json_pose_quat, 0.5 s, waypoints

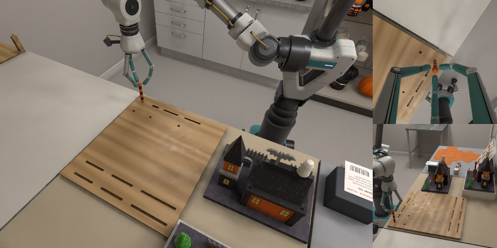R 286 -669 118, 0 0 -100, -97 26 0, 24, tips 0 -18 199, 17 9 199, -16 10 199. Base. Camera 944 -337 651, -66 -14 -74, -22 98 1
{"arm": {"position": [0.286, -0.669, 0.118], "rotation": [0.001, 0.609, -0.793, -0.001], "gripper": 0.024, "thumb": [0.000, -0.018, 0.199], "index": [0.017, 0.009, 0.199], "middle": [-0.016, 0.010, 0.199]}, "base": [0.000, 0.000, 0.000]}

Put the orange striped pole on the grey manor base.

{"arm": {"position": [0.286, -0.668, 0.096], "rotation": [0.000, 0.609, -0.793, 0.000], "gripper": 0.013, "thumb": [0.000, -0.011, 0.198], "index": [0.010, 0.006, 0.198], "middle": [-0.009, 0.005, 0.198]}}
